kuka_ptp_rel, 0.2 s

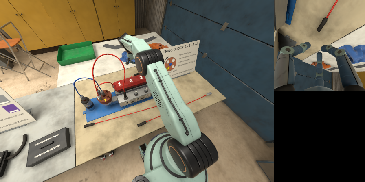R joints -4 58 43 -25 70 0, 709 -54 150, 12 -39 -91, 98 21 4, 26, tips 0 -36 147, 12 7 146, -12 7 147. Torso joints 305. Base. Head -20 55. Camera 38 185 697, 54 -20 -82, -34 -94 0

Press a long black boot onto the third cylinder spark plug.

PTP_REL {A1 -0.42, A2 1.79, A3 2.92, A4 -1.31, A5 -4.60, A6 2.25}
GRIP(26.6)
